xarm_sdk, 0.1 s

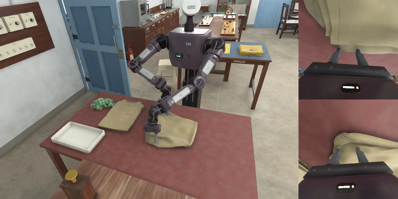R 373 -52 30, 24 4 -97, -18 98 0, 50. L 673 9 31, 37 7 -93, -18 98 0, 49. Base. Camera 1368 514 932, -68 -48 -55, -54 84 -7
right.set_servo_cartesian([372.6, -52.4, 30.2, 180.0, 14.0, -169.6])
right.set_gripper_position(388)
left.set_servo_cartesian([672.8, 8.8, 30.6, -180.0, 22.1, -169.6])
left.set_gripper_position(379)
base.move(0.0, 0.0, 0.0)

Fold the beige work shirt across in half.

right.set_servo_cartesian([372.5, -53.2, 19.2, 179.9, 14.1, -169.6])
right.set_gripper_position(392)
left.set_servo_cartesian([672.8, 8.0, 19.0, -179.9, 22.2, -169.6])
